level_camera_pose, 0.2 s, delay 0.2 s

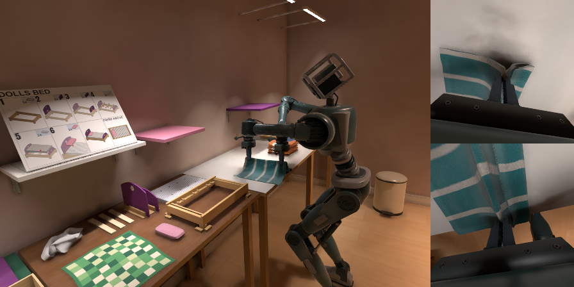R 376 502 1403, 0 100 0, 61 0 79, 5. L 193 503 1535, 0 100 -1, 61 0 80, 7. Base. Camera 1362, -2 25 97, 100 7 0
R594626601500600500561500579005 L548626634500600499561500580007 B500500500

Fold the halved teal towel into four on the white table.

R594609603499600501561500579004 L548609637498600501561500580006
